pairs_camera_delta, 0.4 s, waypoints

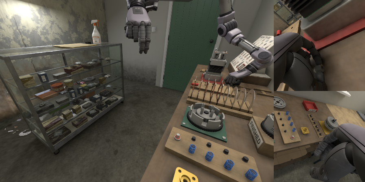R 22 -159 429, -1 89 46, 14 45 -88, 24, tips 15 27 124, 22 66 126, 5 66 125, -11 41 66, -27 38 60. L 692 -40 841, -3 88 47, 96 16 -25, 5, tips 16 -31 107, 22 -58 109, 5 -43 72, -11 -40 64, -27 -37 57. Base. Camera 1143, 1 -89 -46

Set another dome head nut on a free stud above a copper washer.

R: position x=+0 y=+0 z=+0 grip=+1 thumb thumb_x=+0 thumb_y=-1 thumb_z=+0 index index_x=+0 index_y=+0 index_z=+0 middle middle_x=+0 middle_y=+1 middle_z=-1 ring ring_x=+0 ring_y=+0 ring_z=+0 little little_x=+0 little_y=+0 little_z=-1 | L: position x=-1 y=-14 z=-6 rotation rx=+0.0 ry=-0.1 rz=+0.1 grip=-5 thumb thumb_x=+1 thumb_y=-6 thumb_z=-1 index index_x=+0 index_y=+5 index_z=-1 middle middle_x=+0 middle_y=+0 middle_z=-5 ring ring_x=+0 ring_y=+0 ring_z=-5 little little_x=+0 little_y=+0 little_z=-3 | base forward=+0 left=+0 turn_left=+0.0
